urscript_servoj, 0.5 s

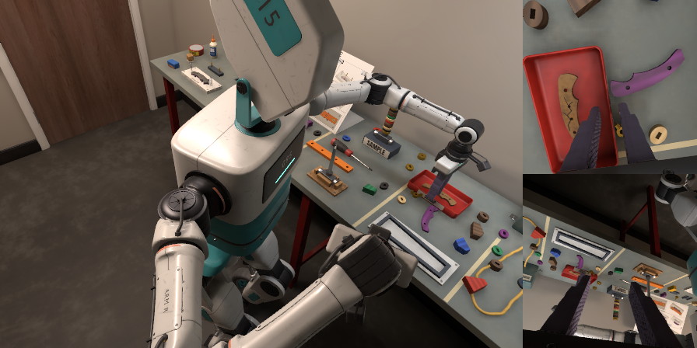R joints 92 57 -62 113 -55 77 -28, 384 -90 320, 0 71 -71, -100 0 0, 56. L joints 80 60 -82 74 85 -88 -9, 515 446 48, 0 0 -100, -39 -92 0, 26. Torso joints 324. Base. Camera 367 -556 889, -32 64 -70, 87 49 5
servoj([1.6126, 0.9981, -1.0881, 1.9748, -0.9518, 1.3380, -0.4842]) # right
rq_move(144) # right
servoj([1.3919, 1.0492, -1.4330, 1.2993, 1.4904, -1.5302, -0.1524]) # left
rq_move(203) # left
set_torso([0.324])
set_base([0.000, 0.000, 0.0000])

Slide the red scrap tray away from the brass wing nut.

servoj([1.3534, 1.0447, -1.4368, 1.2913, 1.4816, -1.4877, -0.1551]) # left
